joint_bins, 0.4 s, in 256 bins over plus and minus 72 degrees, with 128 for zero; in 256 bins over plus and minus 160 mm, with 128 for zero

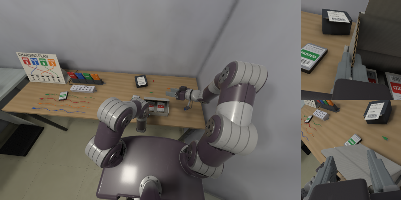R joints 14 19 33 110 -84 -60 40, 462 -92 294, 44 78 -44, 74 -60 -32, 53. L joints -28 44 82 64 29 -89 5, 464 95 105, 99 2 -17, 2 -100 1, 6. Torso joints 799. Base. Camera 12 5 862, 55 5 -84, 9 -100 0

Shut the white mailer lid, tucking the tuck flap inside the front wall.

104 134 111 114 82 157 145 144 128 128 128 128 128 128 128 0 128 128 128 128
